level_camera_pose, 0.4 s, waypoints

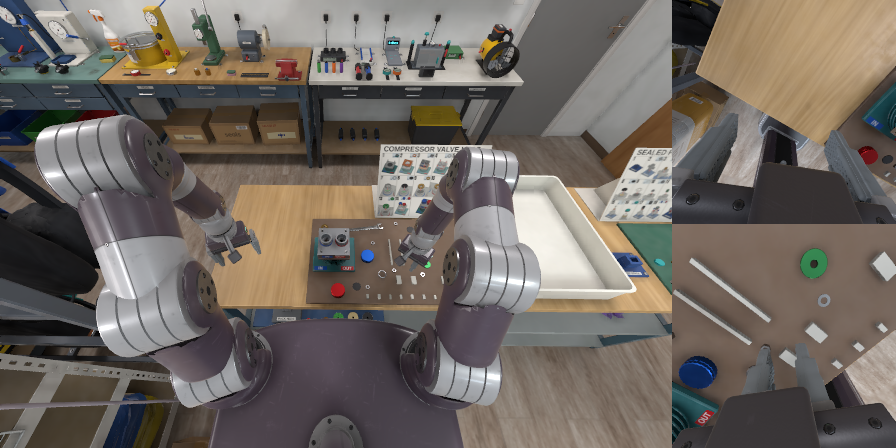R 250 773 372, -1 100 -1, 77 1 -64, 26. L -281 639 337, 0 100 1, 93 0 37, 94. Base. Head 0 55. Camera 854, 0 82 57, 100 0 0
R562693343499600499577501436026 L430660334500600501593500537094 B500500500 E500500

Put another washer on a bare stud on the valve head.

R579700341500600500559500420026
